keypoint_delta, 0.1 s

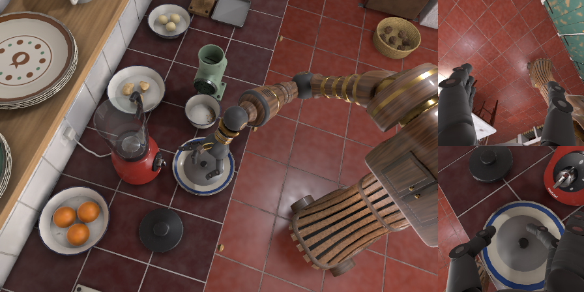R 7 1103 401, -42 81 -41, -66 3 75, 54, tips 0 -36 144, 23 100 132, 0 35 146, -23 102 129. L 634 664 -399, 0 100 0, -48 0 88, 126, tips 0 76 145, 23 -74 147, 0 -74 147, -23 -74 147. Camera 1195, 5 91 40, 100 -6 0

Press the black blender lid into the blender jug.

R480487460516496487500501490t500496500i500504496m500504500r500501499 L500500499500501501500501501
